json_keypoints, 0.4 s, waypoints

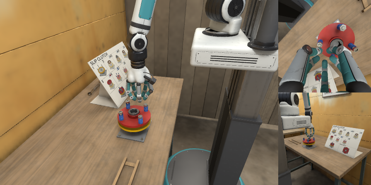R 369 215 161, 0 0 -100, 100 -2 0, 30, tips 0 -23 147, 22 -7 147, 14 18 147, -13 18 147, -22 -7 147. Base. Camera 146 864 591, 28 -81 -51, -95 -30 -4
{"arm": {"points": [369.7, 215.2, 280.5, 344.5, 215.1, 160.6, 394.3, 214.0, 160.5], "thumb": [0.0, -23.1, 146.6], "index": [21.5, -7.4, 146.9], "middle": [13.9, 18.5, 146.8], "ring": [-12.9, 18.4, 146.7], "little": [-22.2, -7.0, 147.0]}, "base": [0.0, 0.0, 0.000]}

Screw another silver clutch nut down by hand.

{"arm": {"points": [388.9, 215.1, 280.8, 371.2, 196.5, 160.9, 406.4, 232.2, 160.7], "thumb": [0.0, -23.2, 146.6], "index": [21.1, -7.5, 146.0], "middle": [14.0, 18.6, 146.7], "ring": [-13.0, 18.9, 146.5], "little": [-22.4, -7.0, 146.9]}, "base": [0.2, 0.2, 0.000]}
